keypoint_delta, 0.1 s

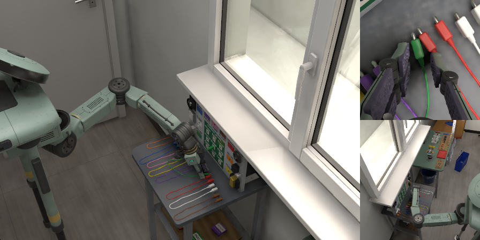R 77 1576 1375, 34 94 -4, -13 1 -99, 27. Base. Camera 2361, -1 68 74, 100 1 0

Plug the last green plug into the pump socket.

R501502500497500473504500526
